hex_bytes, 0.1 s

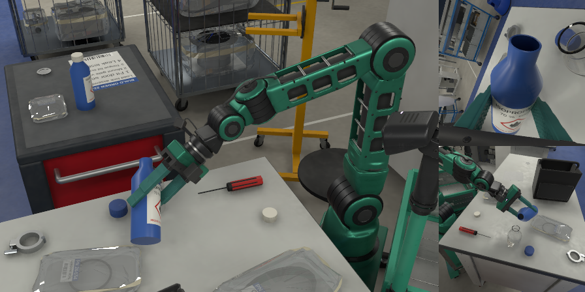R -183 820 903, -72 58 -39, 39 80 46, 64. Camera 1951, 0 59 81, 100 0 0

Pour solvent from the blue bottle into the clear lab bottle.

81C8177F98407C985C93F
